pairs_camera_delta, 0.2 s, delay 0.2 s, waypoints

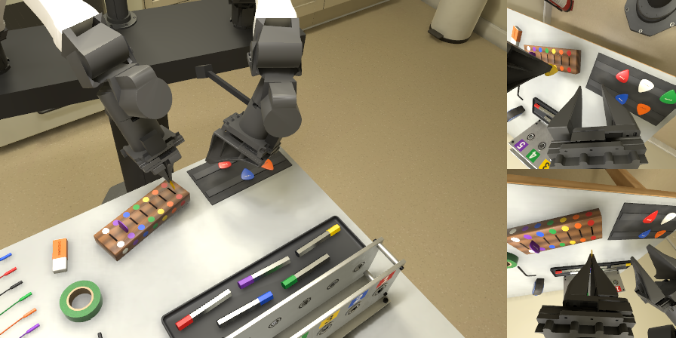R -154 13 806, 39 78 50, 78 -56 27, 1. L -71 -28 848, -41 73 54, 42 -38 82, 36. Camera 709, 6 -65 -76

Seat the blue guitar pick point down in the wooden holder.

R: position x=-30 y=+10 z=-4 rotation rx=-0.2 ry=-19.4 rz=-0.1 grip=-1 | L: position x=+19 y=+6 z=+22 rotation rx=-5.3 ry=+25.4 rz=+9.4
